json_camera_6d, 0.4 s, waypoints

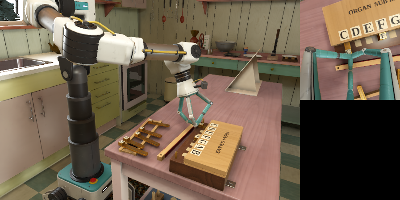R 194 115 850, 32 94 14, -92 35 -17, 0, tips 0 -1 164, 3 5 167, -5 5 166. Base. Camera 438, 1 -94 -35
{"arm": {"position": [0.194, 0.115, 0.850], "rotation": [0.209, 0.076, -0.975, -0.922, 0.346, -0.171], "gripper": 0.000, "thumb": [0.000, -0.001, 0.164], "index": [0.003, 0.005, 0.167], "middle": [-0.005, 0.005, 0.166]}, "base": [0.000, 0.000, 0.000]}

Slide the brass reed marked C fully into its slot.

{"arm": {"position": [0.219, 0.125, 0.839], "rotation": [0.355, 0.022, -0.935, -0.878, 0.353, -0.325], "gripper": 0.002, "thumb": [0.000, 0.004, 0.161], "index": [-0.009, -0.005, 0.159], "middle": [0.007, -0.004, 0.159]}, "base": [0.000, 0.000, 0.000]}
